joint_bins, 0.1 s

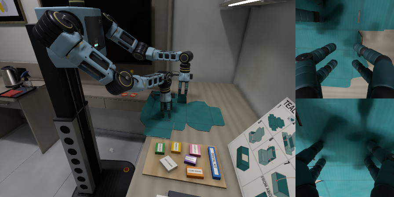R joints 39 -8 -64 56 25 -80 -25, 456 60 869, 12 -2 -99, 15 99 0, 79, tips 19 -47 131, 19 48 131, -19 48 131, -19 -48 131. L joints 46 17 -44 62 44 -92 -72, 553 164 950, -2 -7 -100, 14 99 -7, 30, tips 19 23 132, 19 -23 131, -19 -23 131, -19 23 131. Torso joints 863. Base. Camera 420 -767 1389, -9 88 -46, 100 8 -2

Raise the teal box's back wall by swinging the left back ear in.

128 128 128 128 128 128 128 147 128 128 128 128 128 128 128 128 128 128 128 128 130 128 127 124 128 124 126 68 128 128 128 128 128 128 128 128 128 128 128 128 128 128 128 128
